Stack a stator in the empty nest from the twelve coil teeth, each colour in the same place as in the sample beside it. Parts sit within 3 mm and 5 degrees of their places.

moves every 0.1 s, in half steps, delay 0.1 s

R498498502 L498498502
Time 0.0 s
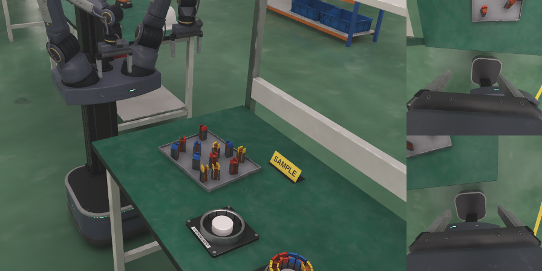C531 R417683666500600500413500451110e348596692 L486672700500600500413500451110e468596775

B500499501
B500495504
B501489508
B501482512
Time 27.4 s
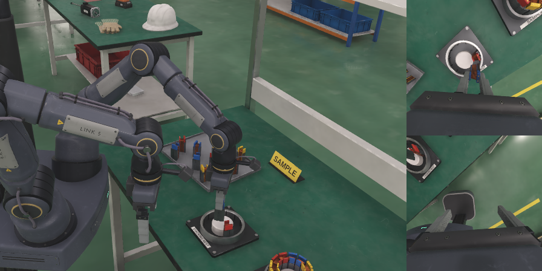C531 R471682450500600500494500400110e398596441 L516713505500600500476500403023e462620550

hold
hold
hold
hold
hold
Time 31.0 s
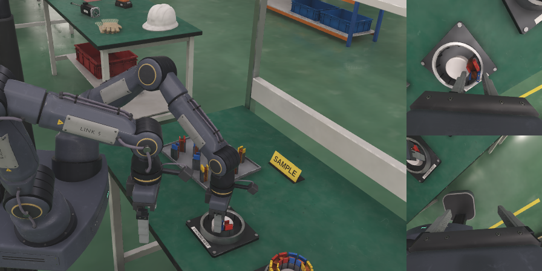C531 R471682450500600500494500400110e398596441 L517731504500600500474500403037e468628546

L497442504
L495446518
L490468545
L484490581e490472559
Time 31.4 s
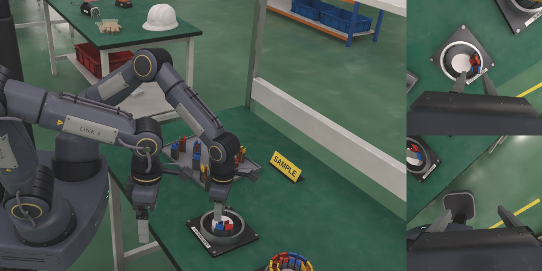C531 R470682450500600500494500400110e398596441 L516721506501600500474500403037e464623549

L478496612
L473498634
L468498641
L468500639
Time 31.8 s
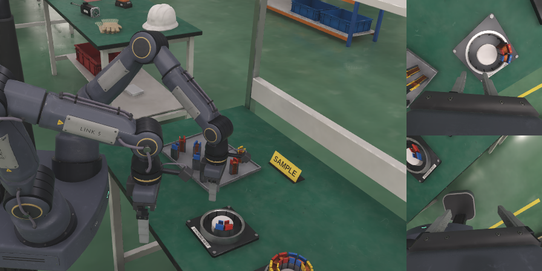C531 R471682451500600500494500400110e398596441 L512720530501600500474500403037e461615563

L470500637
L473498635
L472498637
L470500637
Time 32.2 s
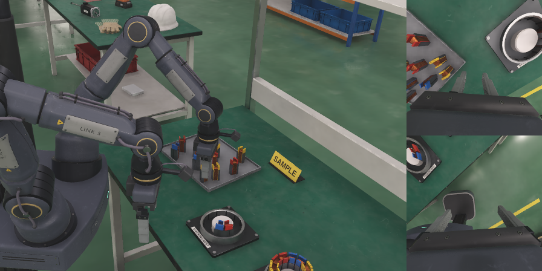C531 R471682451500600500494500400110e398596441 L507720559501600500474500403037e454610580

L470500637
L471506633
L472514625
L478518598
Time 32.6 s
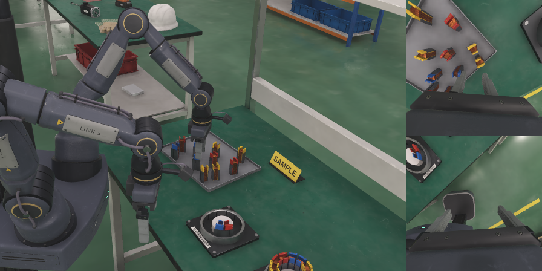C531 R471682451500600500494500400110e398596441 L502721587500600500474500403037e446608594

L486514559
L494508525
hold
L498500500
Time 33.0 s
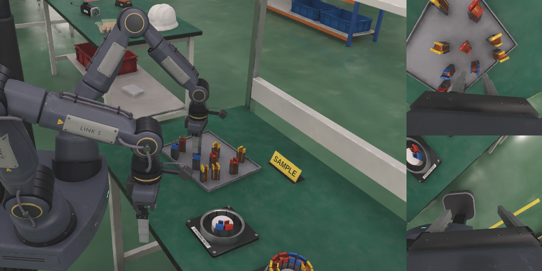C531 R471682451500600500494500400110e398596441 L500724598500600500474500403037e445609600

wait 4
L500498498
L501500496
hold
hold
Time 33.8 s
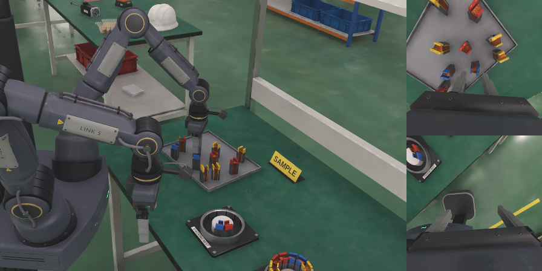C531 R471682451500600500494500400110e398596441 L500724598500600500474500403037e445609600

hold
L498508500
L496518499500500502500
L496528501
L498532502
